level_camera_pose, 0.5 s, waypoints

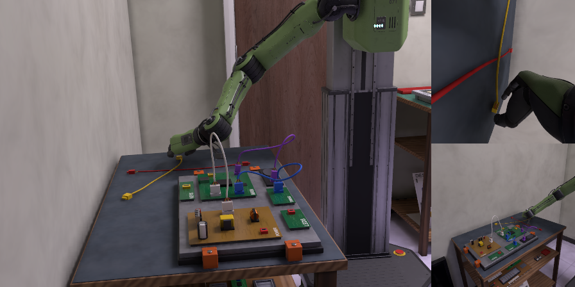R -149 465 1547, -20 53 82, -97 0 -24, 22, tips 15 21 124, 15 73 126, 6 44 74, -10 40 66. Base. Camera 1271, -1 27 96, 100 5 0
R463616637480553582403500476022t500500500i500500500m500500500r500500500 B500500500

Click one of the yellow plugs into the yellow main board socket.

R462619639480554582403500476022t499499500
